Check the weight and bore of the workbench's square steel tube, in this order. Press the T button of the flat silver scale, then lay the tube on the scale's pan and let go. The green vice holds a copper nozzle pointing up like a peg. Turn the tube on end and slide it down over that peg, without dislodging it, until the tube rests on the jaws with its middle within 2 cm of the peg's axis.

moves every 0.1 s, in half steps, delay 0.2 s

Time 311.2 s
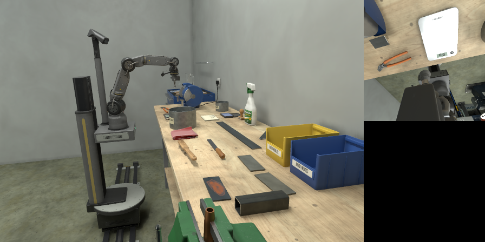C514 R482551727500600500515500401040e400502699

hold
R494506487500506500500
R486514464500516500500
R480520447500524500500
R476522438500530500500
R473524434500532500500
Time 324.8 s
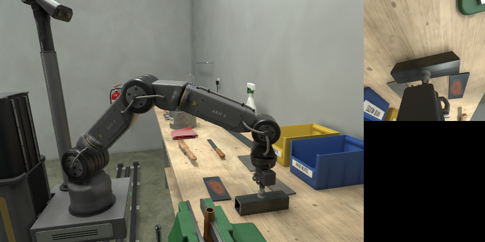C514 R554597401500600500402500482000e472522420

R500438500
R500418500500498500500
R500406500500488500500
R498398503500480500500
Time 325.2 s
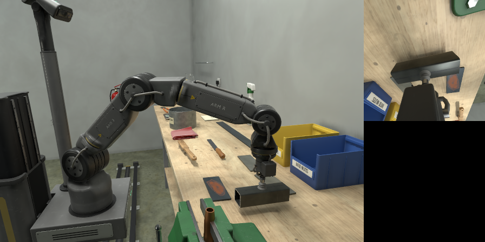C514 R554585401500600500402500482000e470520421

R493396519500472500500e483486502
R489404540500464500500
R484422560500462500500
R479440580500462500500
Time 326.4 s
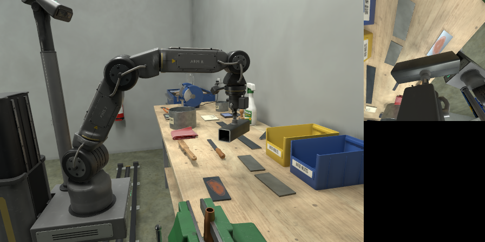C514 R541553447500600500443500418000e455506435

R471494599500462500500
R473494600500464500500
R471492599502464501500
R471494599502462501500
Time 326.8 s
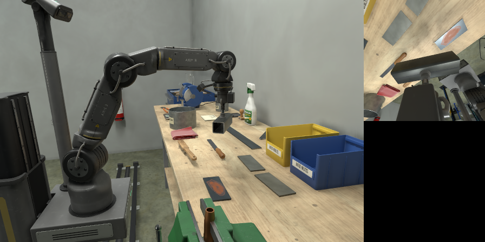C514 R535552469500600499469499405000e452505441

R471494599500462500500e510506519
R473494600500464500500
R474492593500466500500
R474494584500468500500
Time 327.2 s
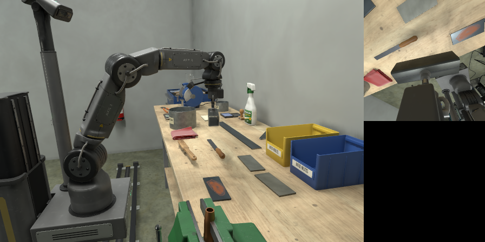C514 R528551491500600500498500400000e454506446

R478494570503476499500
R485496554503484499500
R492496530500492500500
hold
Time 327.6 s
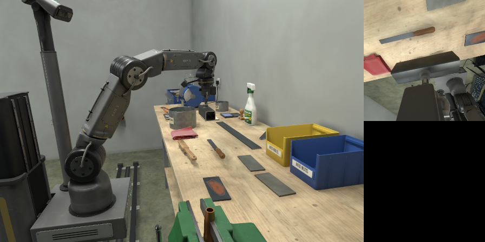C514 R524551507500600500517500401000e457508451

hold
hold
hold
B499503500
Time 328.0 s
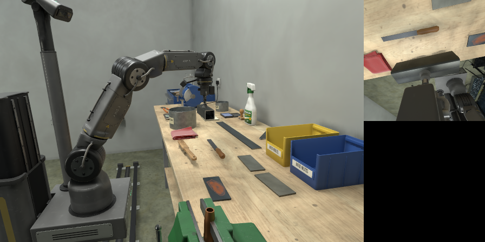C514 R524551508500600500518500402000e457509452

B499509500
B500516500
B500522500
B499527500
B498533501
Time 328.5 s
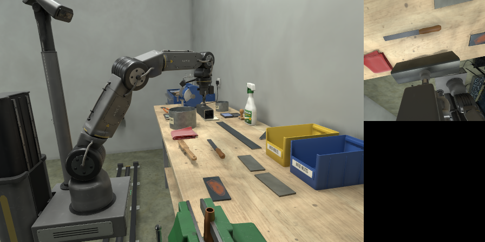C514 R523551513500600500518500402000e456509458

B499538501
B499544501
B498548500
B498553500
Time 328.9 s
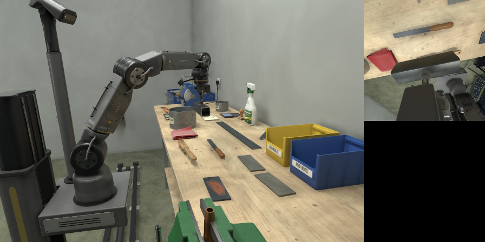C514 R520551529500600500518500402000e453509475

B498557501
B498561501
B498563501
B498566501
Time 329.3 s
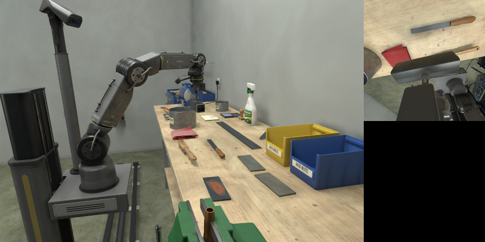C514 R515551552500600500518500402000e449509499

B498569501
B498571500
B498571500
B498571501
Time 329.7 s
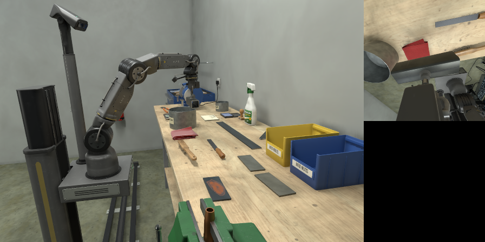C514 R510551582500600500518500402000e444509529

B498572501
B498572501
B498571501
B499569501
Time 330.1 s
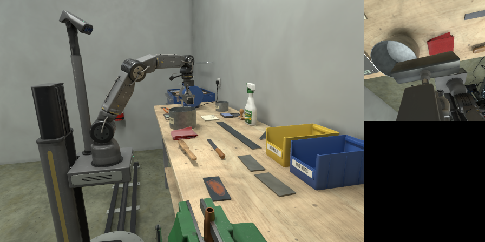C514 R504551614500600500518500402000e438509561

B499567501
B498564501
B498561501
B499558500
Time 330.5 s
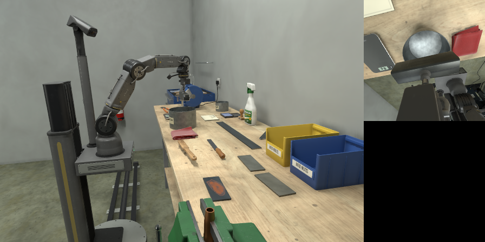C514 R499551644500600500519500402000e433509590

B499554500
B499550501
B499545501
B499539500
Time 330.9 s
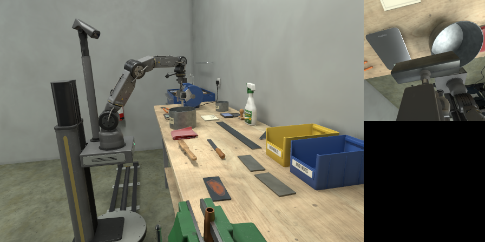C514 R494551669500600500519500402000e429509614

B499534500
B499529500
B500523500
B500516500
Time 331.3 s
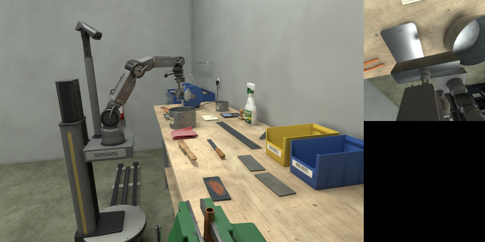C514 R491551686500600500519500402000e426509630

B500510501
hold
hold
hold
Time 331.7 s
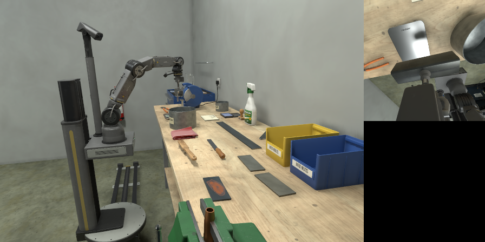C514 R490551692500600500519500402000e425509635

hold
hold
R500514516
R501532535
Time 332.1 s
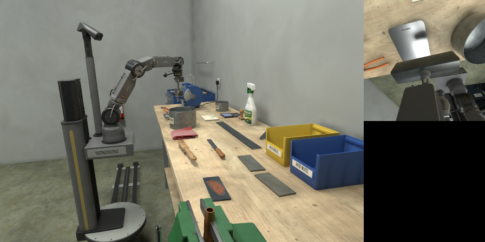C514 R490551692500600500519500402000e425509635

R502544549
R501552551
R501566547500502500500
R501576538
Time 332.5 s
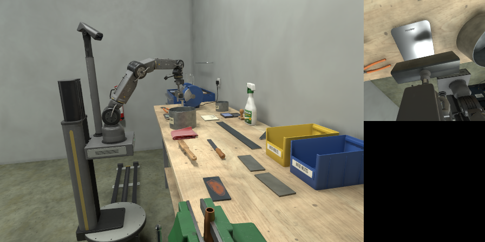C514 R490559700500600500519500402000e429513640

R499578525
R497576512
R498566503
R500556500
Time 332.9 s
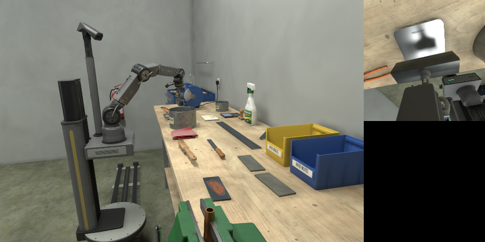C514 R491576708500600499518499402000e433517643

R498546499
R498536499
R500524500
R500514500
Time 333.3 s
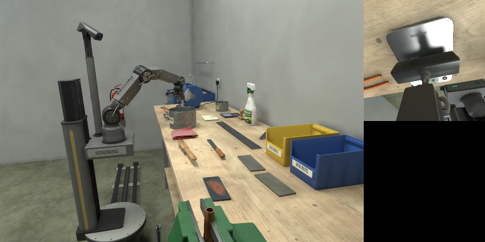C514 R491589708500600499518500402000e435519644

R499506497
R499502497500500500530
hold
hold
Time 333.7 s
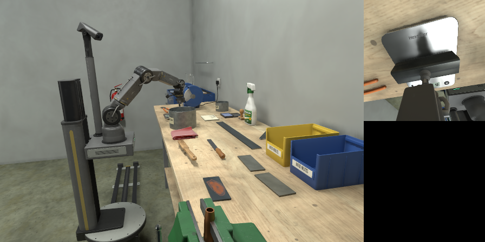C514 R491592708500600500518500402000e436519644

hold
hold
hold
hold
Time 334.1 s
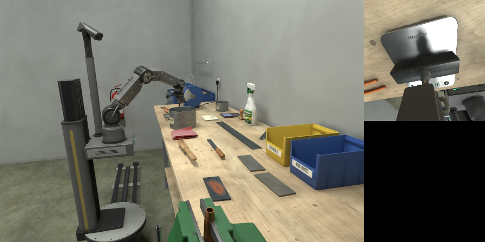C514 R491592708500600500518500402040e436519644

hold
hold
R500492500
R500484500
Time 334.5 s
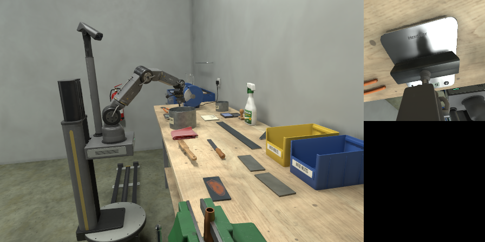C514 R491592708500600500518500402040e436519644

R500476500
R500470500
R499466502
R500470500
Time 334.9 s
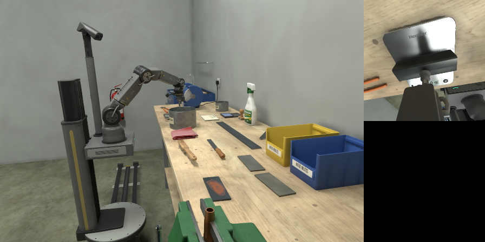C514 R491588708500600500518500402040e434518644

R500482500
hold
hold
hold
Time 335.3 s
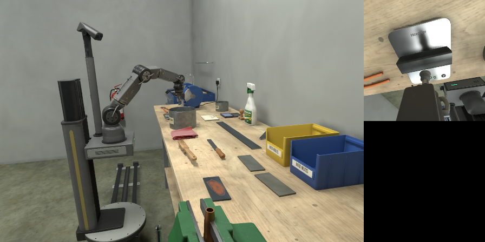C514 R491583708500600500518500402040e434517644

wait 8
R500514500500500500460
R499530502e510506494
R499536502e512508495
R500534500e507508500
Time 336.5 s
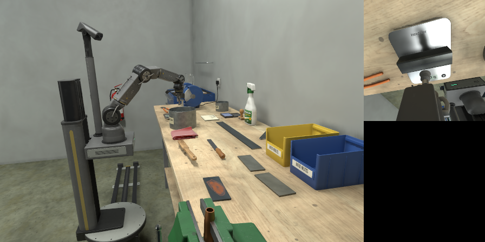C514 R490585708500600500518500402040e435518643

R500526500
R500518500
R501510498
hold
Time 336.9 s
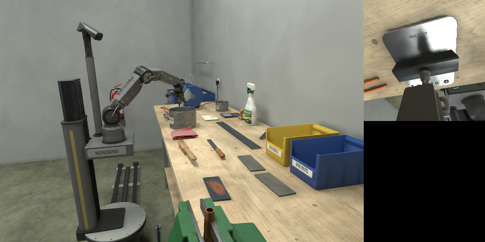C514 R490592708500600500518500402000e436520644

hold
R500486500
R500466500
R500442500
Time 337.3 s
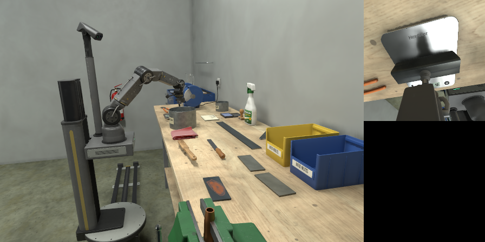C514 R490592708500600499518500402000e436519644

R500424500
R500410500
R499402497
R501400487
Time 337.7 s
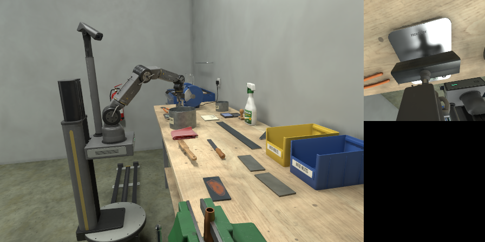C514 R491579708500600500518500402000e433517643

R500402472
R500414447498500499500
R501428427495502501500
R502444413485504503500
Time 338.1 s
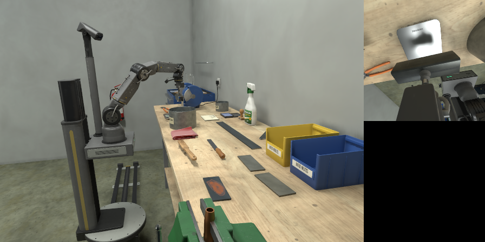C514 R490558703500600500518500402000e429513640

R503458407476506502500
R501468402470508504500
R501476399467508504500
R502482397466508506500
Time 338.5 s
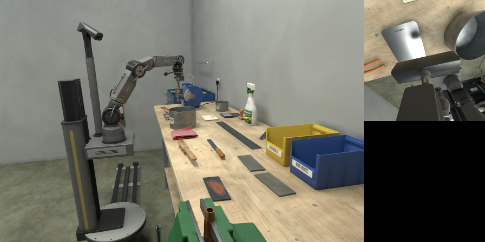C514 R491547684498599487515487402000e424509635

R502486397465508505500
R503492398465508505500e496494479
R503492395465510505500
R503494395465510505500
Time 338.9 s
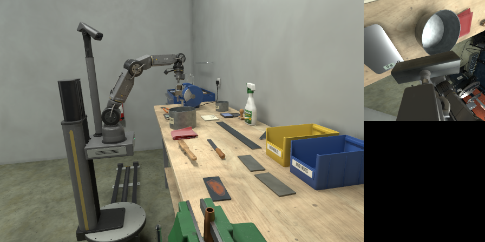C514 R491543661493592463510463408000e422507631

R502494397465508505500
R502494397465508505500
R503494395465510505500
R503494395466508503500
